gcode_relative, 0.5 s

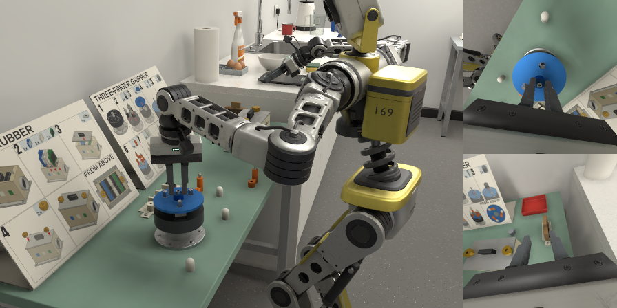R 471 -286 205, 75 32 -58, 39 -92 0, 37. L 260 489 128, 0 0 -100, 74 67 0, 18. Base. Camera -350 1177 603, 51 -76 -39, -83 -56 1

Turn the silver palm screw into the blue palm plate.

T2 G91 G1 X0.2 Y-0.3 Z-0.1 A-0.1 B0.0 C22.9 S18.3
